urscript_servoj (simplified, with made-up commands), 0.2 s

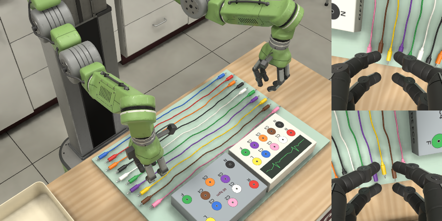R joints 6 21 45 44 59 -140 58, 614 -237 122, 2 8 -100, 99 -15 1, 17, tips 18 -16 147, 18 16 146, -18 16 147, -18 -16 147. L joints 9 24 40 47 61 -142 57, 615 262 120, 2 -8 -100, -99 -15 -1, 17, tips 18 17 147, 18 -16 146, -18 -16 146, -18 16 146. Torso joints 790. Base. Camera 1128 -628 1082, -50 44 -75, 67 75 -1
right: servoj([0.1134, 0.3680, 0.7798, 0.7756, 1.0330, -2.4478, 1.0120])
right: rq_move(221)
right: set_thumb([0.018, -0.016, 0.147])
right: set_index([0.018, 0.016, 0.146])
right: set_middle([-0.018, 0.016, 0.147])
right: set_ring([-0.018, -0.016, 0.147])
left: servoj([0.1599, 0.4125, 0.6947, 0.8252, 1.0578, -2.4811, 0.9944])
left: rq_move(221)
left: set_thumb([0.018, 0.017, 0.147])
left: set_index([0.018, -0.016, 0.146])
left: set_middle([-0.018, -0.016, 0.146])
left: set_ring([-0.018, 0.016, 0.146])
set_torso([0.790])
set_base([0.000, 0.000, 0.0000])

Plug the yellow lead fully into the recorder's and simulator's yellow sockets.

right: servoj([0.0799, 0.3142, 0.8125, 0.7297, 0.8947, -2.3538, 0.8093])
right: set_thumb([0.018, -0.017, 0.146])
right: set_index([0.018, 0.017, 0.147])
left: servoj([0.1324, 0.3872, 0.6314, 0.8799, 0.9658, -2.4374, 0.8272])
left: rq_move(220)
left: set_index([0.018, -0.016, 0.147])
left: set_middle([-0.018, -0.016, 0.147])
left: set_ring([-0.018, 0.016, 0.147])
set_torso([0.783])
set_base([0.000, 0.000, 0.0002])
